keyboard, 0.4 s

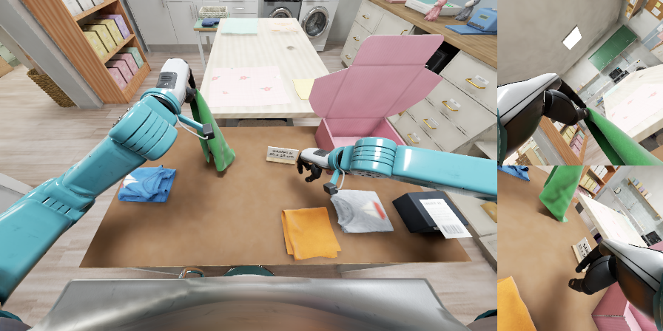R 181 453 288, 0 100 1, -48 0 88, 8, tips 15 30 125, 15 63 125, 6 44 74. L -143 227 402, 0 67 74, 1 74 -67, 0, tips 16 -41 123, 16 -55 125, 7 -45 63. Base. Head 0 54. Camera 1365, 0 81 58, 100 0 0

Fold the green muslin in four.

L> d1 r1
